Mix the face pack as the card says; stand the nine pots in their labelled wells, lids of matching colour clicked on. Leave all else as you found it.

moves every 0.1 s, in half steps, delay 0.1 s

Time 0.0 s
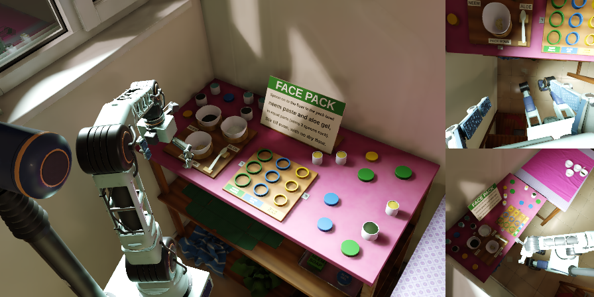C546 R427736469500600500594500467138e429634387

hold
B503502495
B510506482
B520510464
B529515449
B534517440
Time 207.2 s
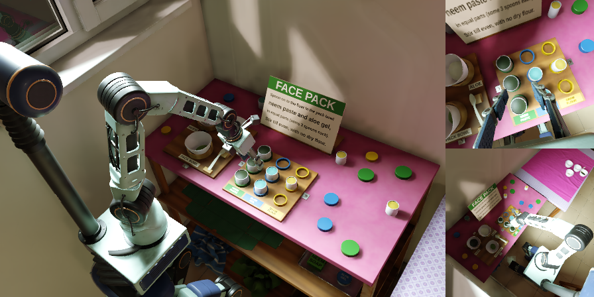C546 R490763491523595522571499429062e430636428

R467500603504518498500
R467498603504518498500
R465498603504518498500
R465500601504518498500
R467500601504516498500
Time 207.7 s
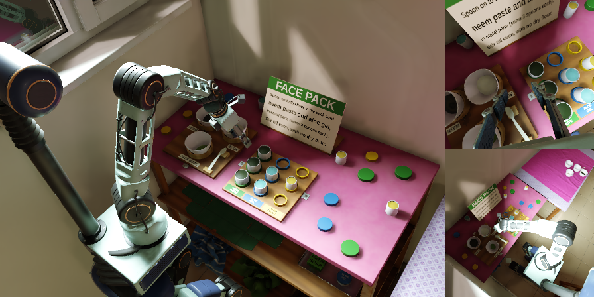C546 R481762518529594519558499418062e436639443

R467498601504516498500
R471498603504518498500
R481500603504518498500
R498500605504518498500
R519498600504518498500e524556574
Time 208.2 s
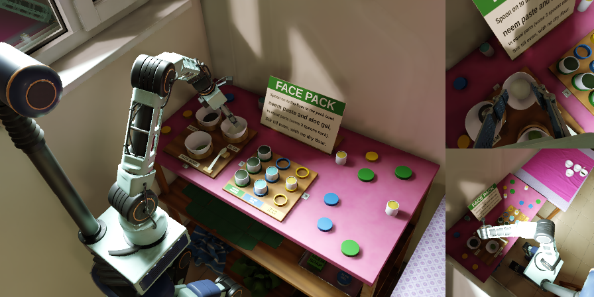C546 R473763546534593515543499410062e439648463

R539498596504516498500
R559500585502514498500
R574500575502512498500
R583498568504512498500
R587500561504512498500
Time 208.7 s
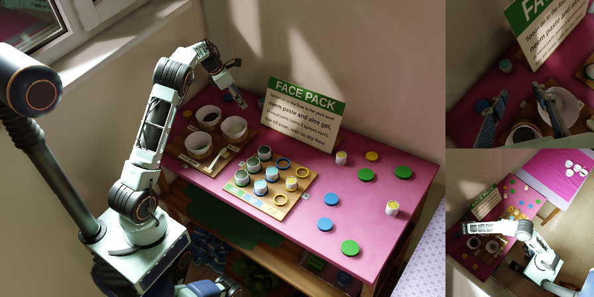C546 R485763571537592510529499404062e446666482

R580514558504510498500
R571528551503508496500
R546534530
R520532514
R506518503
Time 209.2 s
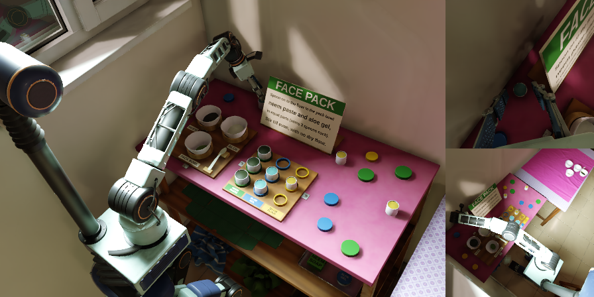C546 R503768584539592507520499402062e451688496

R502506500502500500500
hold
hold
R500510500
R500520500
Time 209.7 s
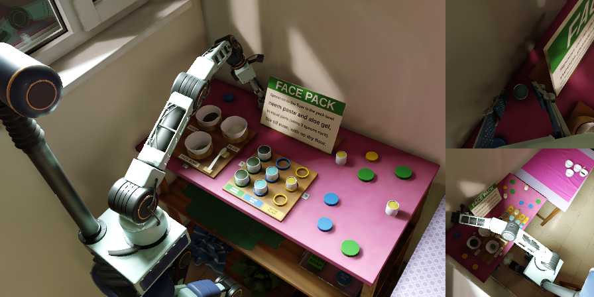C546 R504771584539592508520500402062e451688496

R500530500
R500534500e508514503
R500530500e508512501
R502522500e504510503
R500512500e502506502
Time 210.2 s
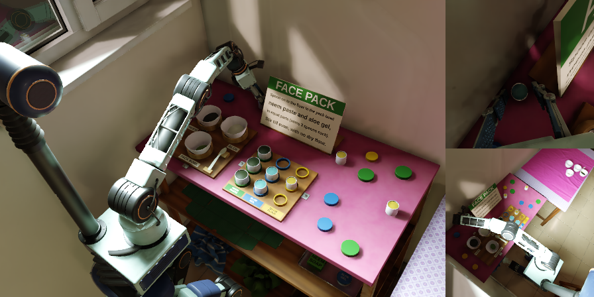C546 R504778584539592508520500402062e452691496

hold
R500500500
R498500500500500500476
hold
R500500500
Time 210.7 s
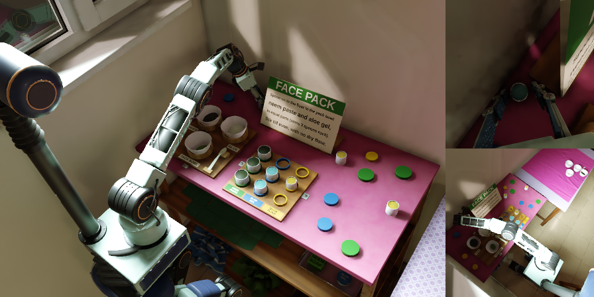C546 R504780584539592508520500402059e453692496

hold
R500496500
R500482500
R498464498500500500495
R487438490
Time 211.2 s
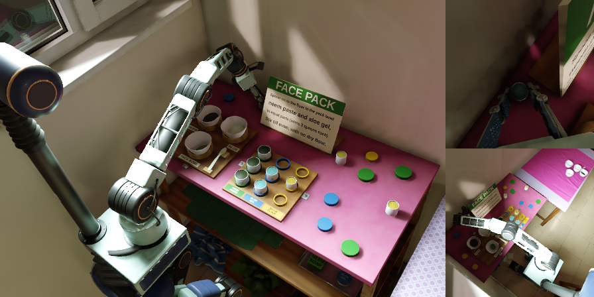C546 R504778584539592508520500402041e452691496

R473420475
R452424458
R434450442
R424476431e474412443
R425492423e474422443
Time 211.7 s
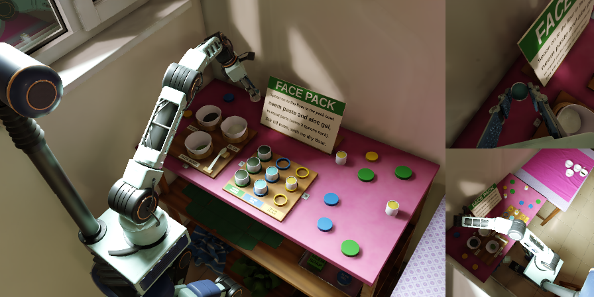C546 R496762578540591509521501402040e448672487

R441500415e472430441
R457502405e476436437
R491502398e485446433
R521502396e493454432
R548500401e502466437
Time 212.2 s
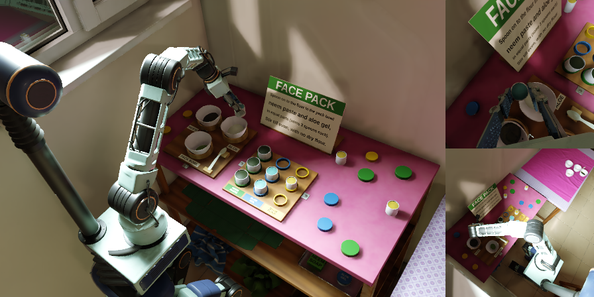C546 R481760552540591509521501402040e441652469

R561500407e505474443
R565500413e505480449
R567500413e506482453
R565500413e506484455
R567502411e504488457
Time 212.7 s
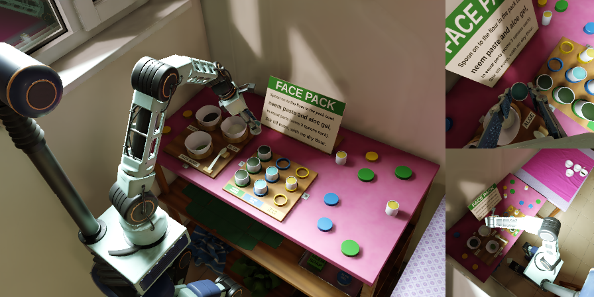C546 R497760527539592509520501402040e442645454

R565500413e505490459
R566504415e509494462
R559524424e519502475
R546546437e529510490
R528550464498500498500
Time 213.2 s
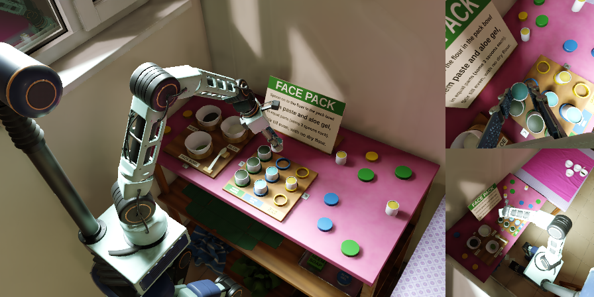C546 R514762504539592509520501402040e444643443

R508540487
R500522500
R500506500
hold
hold
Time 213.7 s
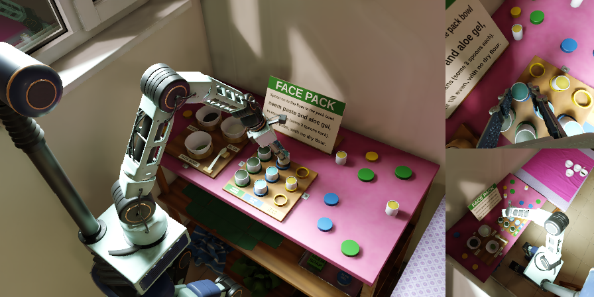C546 R518771499540591508520500402040e449645445

R496506501
R494512499
R496516499
R500520498
R500520498
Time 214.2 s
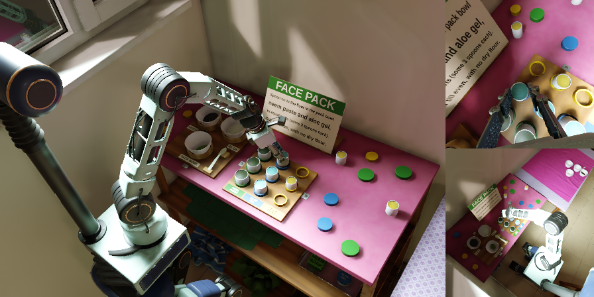C546 R517773499540591508520500402040e449645446

R500518500500500500510
R500510500
hold
hold
R500496500
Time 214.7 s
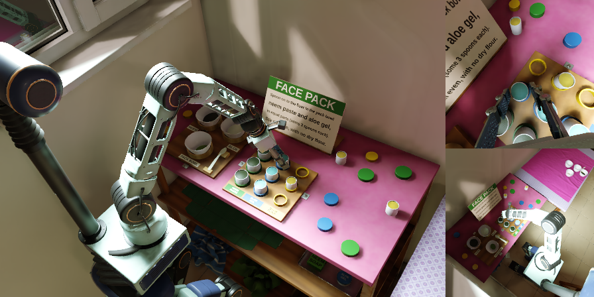C546 R517777499540591508520500402051e450647448

R500484500
R498466502
R492440515500498500500
R484424532500494502517
R472438560498488502500
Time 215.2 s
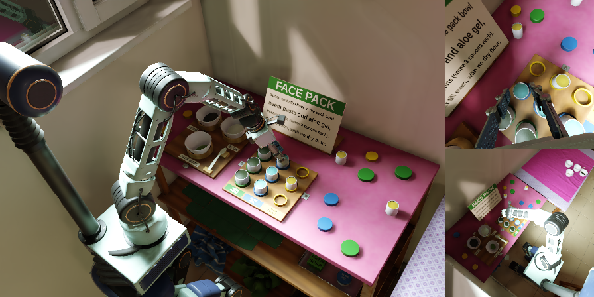C546 R516769500540591508521500402051e447644445

R462466584498484502500
R456488598498482502500
R453496601498482502500e516518532
R454500599498480502500
R454500599501480504500
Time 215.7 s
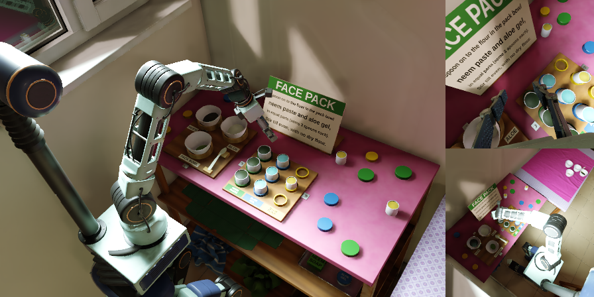C546 R506760522536592512535499406068e446645449

R453500601501480504500
R453500601500480502500
R454500599500480502500
R454500599498482502500
R454500599498482502500
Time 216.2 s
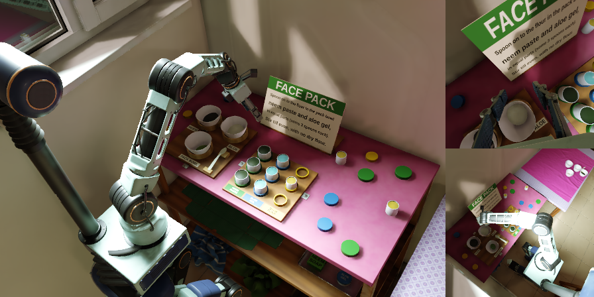C546 R493760549531593517551499414068e450652461

R453500601500480502500e511542555
R454500599500480502500e509546555
R456500596500480502500e502550558
R452500599500480502500e494556563
R452500599500480502500
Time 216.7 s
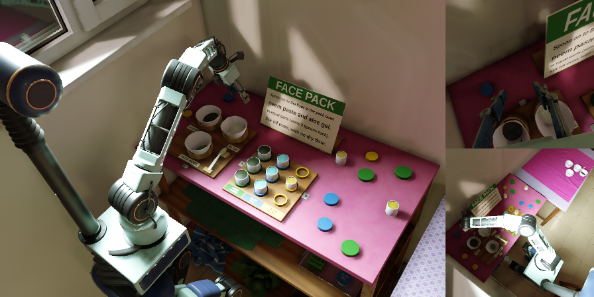C546 R480760575525595521566499425068e452665478

R454504599500482502500
R456514594500482502500
R467544573500486502500
R480570547502492500500
R493568523
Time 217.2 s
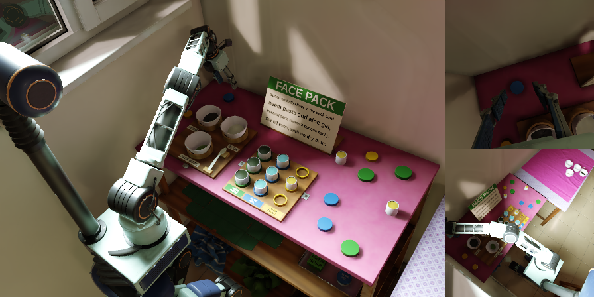C546 R468764600519596522577499437068e446685497

R499546508
R502520500
hold
hold
hold
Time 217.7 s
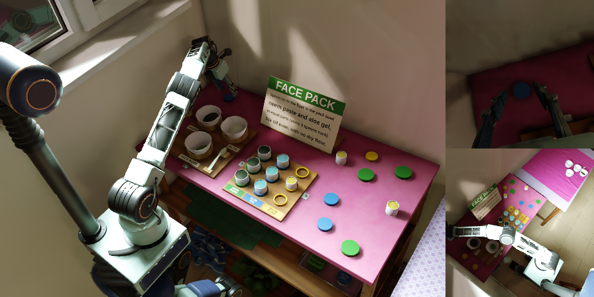C546 R467775602519595524578500438068e446691500

R502514500
R502528500
R502536500
R502532502
R500520502
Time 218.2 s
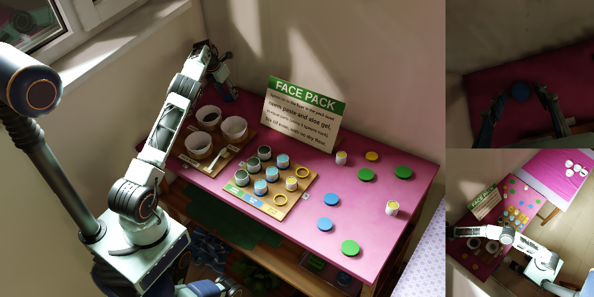C546 R468780602519595524578500438068e446692500

hold
hold
R500498500500498500471
hold
hold
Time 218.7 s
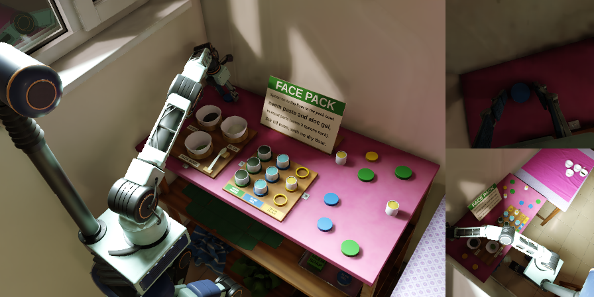C546 R468783603519595524579500438066e446694501

hold
hold
hold
R500498500
R500484500
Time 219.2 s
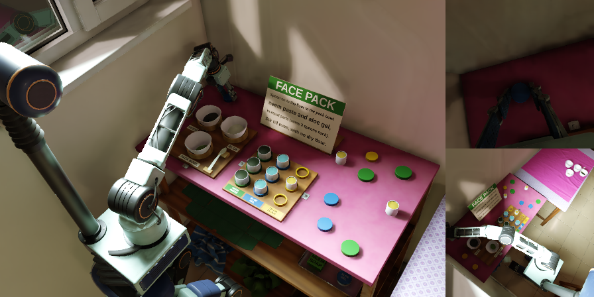C546 R468783603519595524579500438046e446693501

R501464496
R508434483e513462476
R516418466
R528428440
R538452418
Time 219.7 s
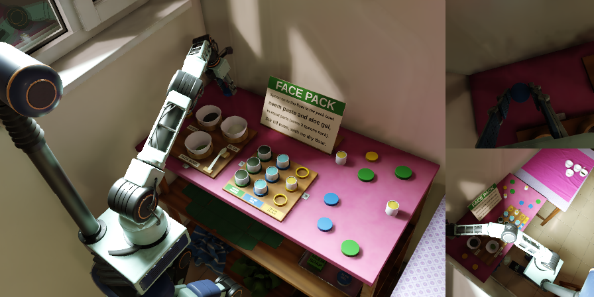C546 R469770599519595525579500438046e448685496

R546476405
R550492401
R550500401
R548502401e525456426
R549502399e522462424
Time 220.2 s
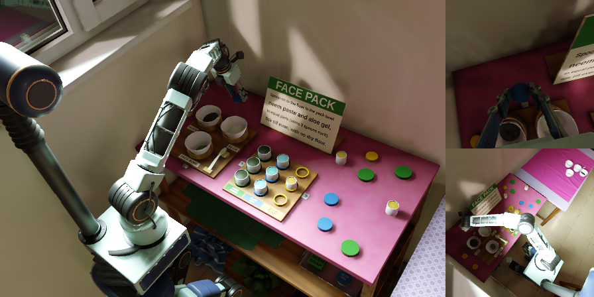C546 R482763574519595525579500438046e456666475

R548500401e517464427
R547500399
R547500399
R548502401
R550502401
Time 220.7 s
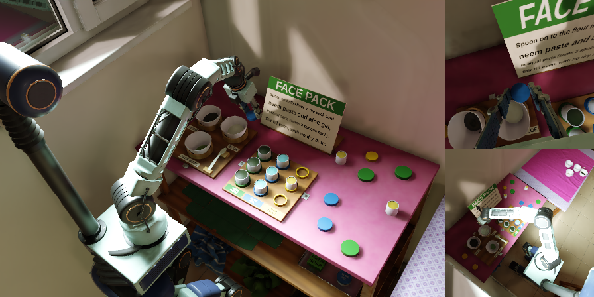C546 R495763547519595525579500438046e460655454

R550500401
R547500399498502500500e505486433
R547504399e506492435
R548508401498500500500
R546514405
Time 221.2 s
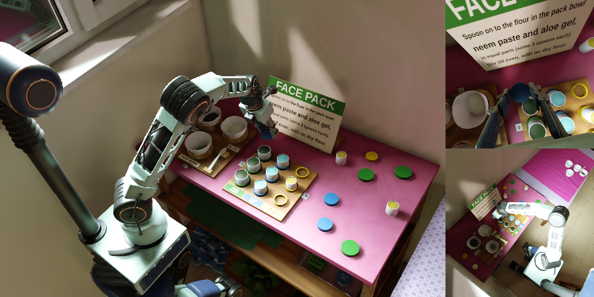C546 R508763520520595525578500438046e460650436

R544518407
R531518431
R519514459
R510508483498500500500
hold
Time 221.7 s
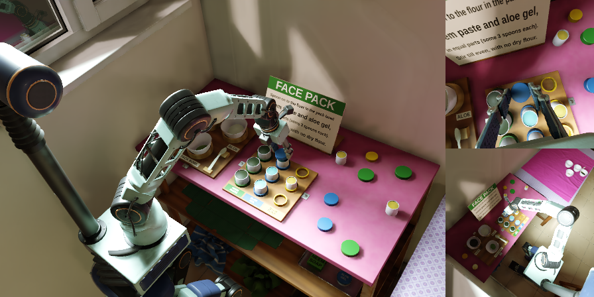C546 R518767500519595525579500438046e461650424

hold
R500500500
hold
R500506502
R499512504
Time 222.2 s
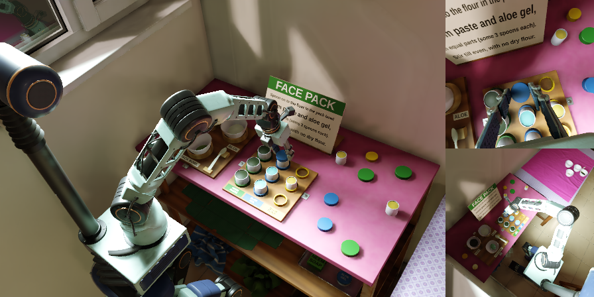C546 R519768499519595524579500438046e462650424

R499518504
R498520500
R498522500
R500524502
R500526500
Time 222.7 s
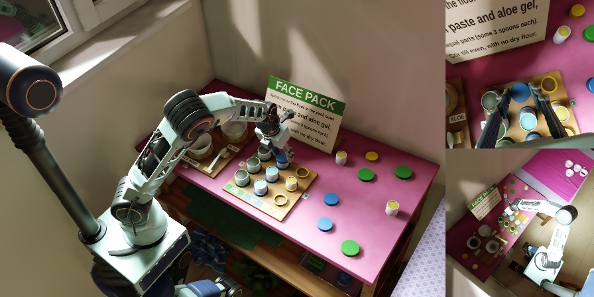C546 R518771499519595524579500438047e463651426

R500530502
hold
R500526502
hold
hold
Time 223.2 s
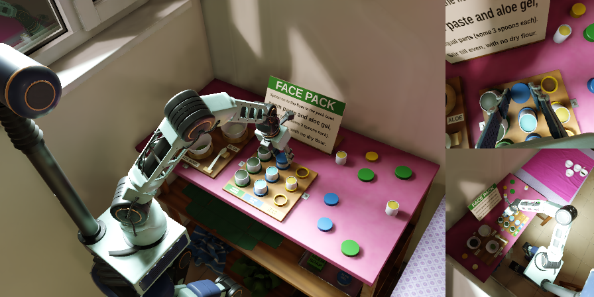C546 R519773499520595524579499438047e464652426

R498512502
R498504502500500502510
R498502502
hold
hold
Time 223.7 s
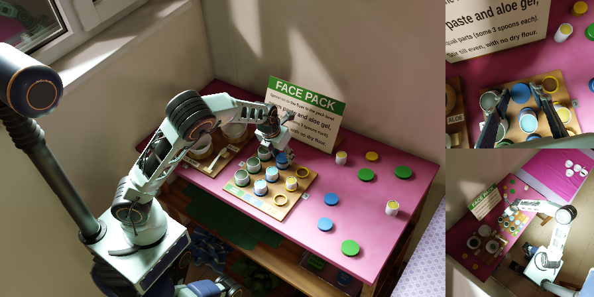C546 R518773499519595524579500438057e464652426

R500498500
R500482500
R496466502498500500505
R476454519498494500500e481484494
R453450544498486500500e478484503
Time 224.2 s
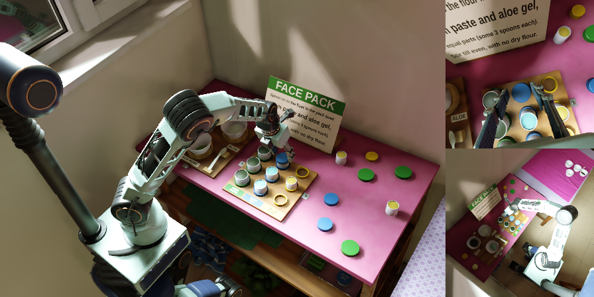C546 R518769500519595524579500438057e462651425

R431468559496478501500e482488520
R420490571494474501500e491496536
R415502576494474501500e497502541
R415502576494474501500
R415500574494474503500
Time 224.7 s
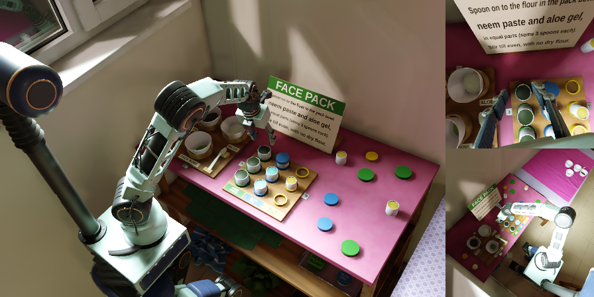C546 R500763516514596523589498455062e458648431

R417500573494472503500
R417500573494472501500
R417500573496474501500
R415500576496474502500e509522553
R417500575496472502500e511528557
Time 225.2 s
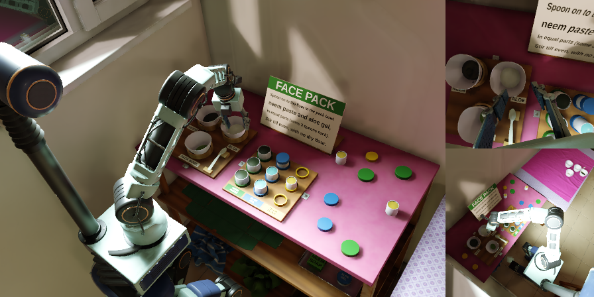C546 R476763535508598520598497479062e458651445

R419502573494472501500e504528562
R417500573494472501500e499530567
R415500574496474501500e495532569
R417500573496474501500
R417500573496472502500
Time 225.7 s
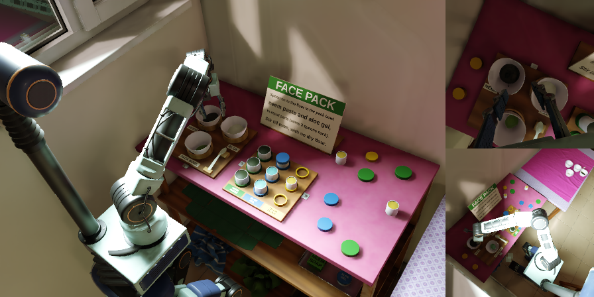C546 R453763556502599516600497505062e459659463

R415500576496472502500
R417500573496474501500
R417506571496476501500
R431534559496480501500e471558570
R451558545498484500500
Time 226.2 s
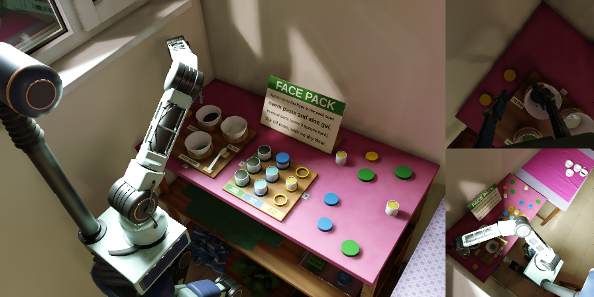C546 R430763575497599511595500530062e451671484

R473558526
R491544509
R500524500
hold
hold
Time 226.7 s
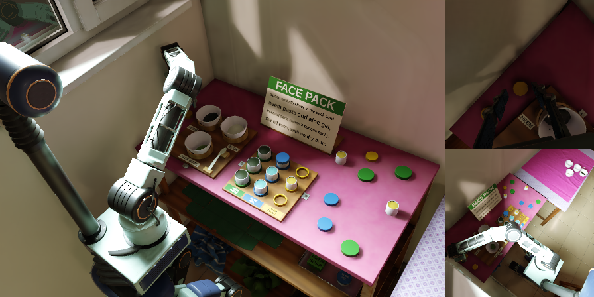C546 R423775581496600509593500537062e448681493

hold
hold
R500514500
R500528500
R500536502
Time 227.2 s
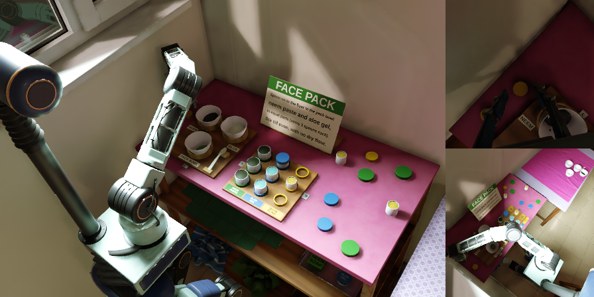C546 R423776581496599510593500536062e448681493

R500532502
R500520500
hold
hold
R500500500500498500471
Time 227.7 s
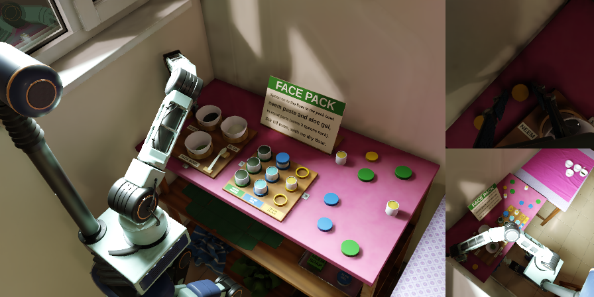C546 R423783582496599510593500536062e449683495

hold
R500500500500500500500
hold
hold
hold
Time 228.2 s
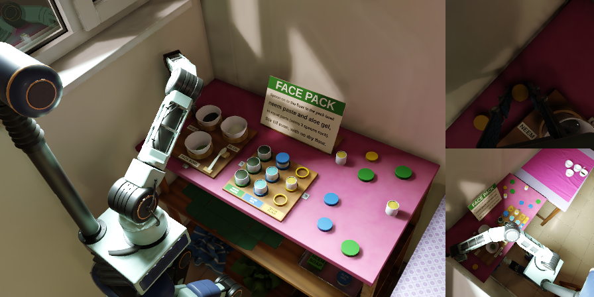C546 R423783582496599510593500537041e449683495

R500496500
R500482500
R502464498
R511434489500502500500e507470477
R521414475500504500500e513456462
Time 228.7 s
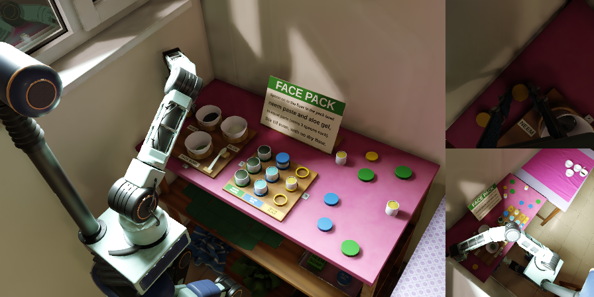C546 R423779581496599510593500537041e448681494

R540420454498506500500
R556440438498508500500
R569466426498510500500
R572486418498512500500
R574498418498512500500e537464425
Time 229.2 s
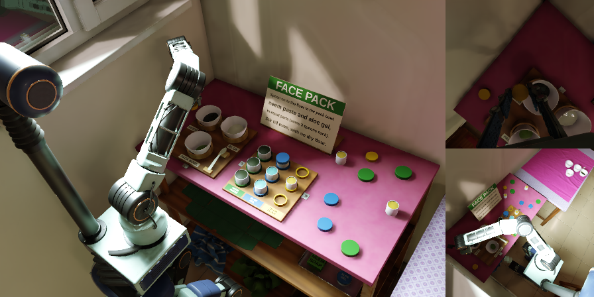C546 R436761568497599510595499531041e455667478

R576500418498510500500e535470425
R578502417498510500500e524472424
R576502418498512500500e516474425
R574500418498512500500e513476428
R574500418498512500500e511478430
